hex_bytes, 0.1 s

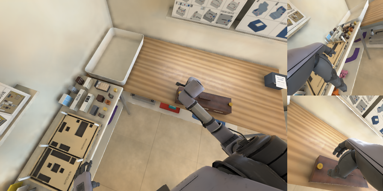R 294 726 358, 0 100 1, 51 -1 86, 51, tips 15 14 124, 23 80 125, 5 80 125, -11 40 66, -27 38 59. L -265 731 -144, -6 99 11, 51 12 -85, 96, tips 15 12 123, 26 -105 124, 5 -106 125, -16 -106 122, -40 -102 103. Base. Head -31 68. Camera 1731, 0 92 38, 100 0 0

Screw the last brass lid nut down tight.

7777A67D68127F6733786800800800800800800800800800800800800800800800800800800800800800000800800800800800800800800800800800800800800800800800800800800
